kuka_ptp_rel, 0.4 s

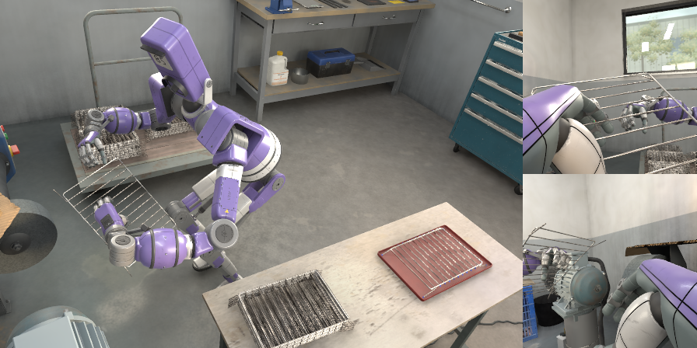R joints 28 41 18 111 114 -70 -26, 429 -216 755, -8 79 -61, 78 43 46, 36, tips 15 21 124, 21 72 126, 4 72 125, -12 73 122. L joints 74 44 -30 85 -46 81 134, 483 123 794, -43 -69 -59, -35 73 -59, 52, tips 17 -13 124, 21 -84 124, 4 -74 123, -13 -76 120. Torso joints 218. Base. Camera 757 1145 1738, -51 -61 -60, -81 58 10

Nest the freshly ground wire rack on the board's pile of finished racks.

R: GRIP(36.2)
L: GRIP(36.8)
L: SET_ring({ring_x 0.2, ring_y -1.6, ring_z 0.0})
SET_base({forward -12.9, left 24.0, turn_left 12.38})
